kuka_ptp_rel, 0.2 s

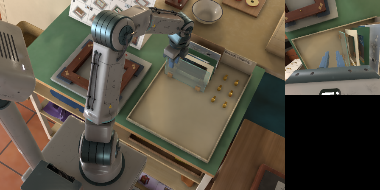R joints -23 30 -36 104 21 54 -102, 549 -36 183, -1 0 -100, 98 -17 -1, 21. Torso joints 582. Base. Camera -280 -302 1319, 47 23 -85, 49 -87 4

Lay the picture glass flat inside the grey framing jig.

PTP_REL {A1 4.63, A2 4.25, A3 0.67, A4 -7.12, A5 1.09, A6 3.02, A7 -8.01}
